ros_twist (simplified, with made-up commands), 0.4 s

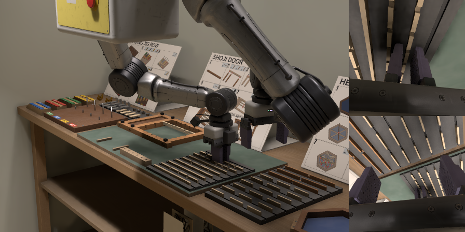R 303 -221 153, 0 0 -100, -96 26 0, 94. L 343 -9 34, 0 0 -100, 100 0 0, 17. Base. Camera -652 -1125 581, 57 78 -27, 80 -59 -1

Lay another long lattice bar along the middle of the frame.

right_twist: {linear: {x: 0.000, y: 0.000, z: 0.000}, angular: {x: 0.00, y: 0.00, z: 0.00}}
right_gripper: {position: 0.094}
left_twist: {linear: {x: 0.000, y: 0.000, z: -0.001}, angular: {x: 0.00, y: 0.00, z: 0.00}}
left_gripper: {position: 0.000}
cmd_vel: {linear: {x: 0.000, y: 0.000}, angular: {z: 0.000}}
